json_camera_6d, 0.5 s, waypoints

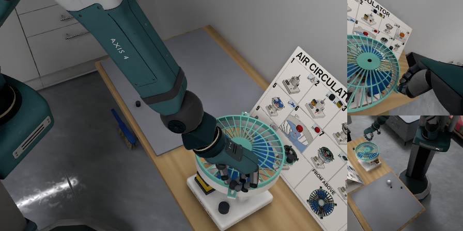R 128 139 809, 0 66 75, 97 18 -16, 6, tips 16 35 124, 21 55 125, 4 58 125. Base. Camera 926, -1 -66 -75
{"arm": {"position": [0.128, 0.139, 0.809], "rotation": [0.239, -0.729, 0.642, 0.971, 0.178, -0.159], "gripper": 0.006, "thumb": [0.016, 0.035, 0.124], "index": [0.021, 0.055, 0.125], "middle": [0.004, 0.058, 0.125]}, "base": [0.000, 0.000, 0.000]}

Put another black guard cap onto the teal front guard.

{"arm": {"position": [0.129, 0.142, 0.807], "rotation": [0.242, -0.724, 0.645, 0.970, 0.178, -0.164], "gripper": 0.000, "thumb": [0.015, 0.041, 0.122], "index": [0.021, 0.053, 0.124], "middle": [0.004, 0.053, 0.123]}, "base": [0.000, 0.000, 0.000]}
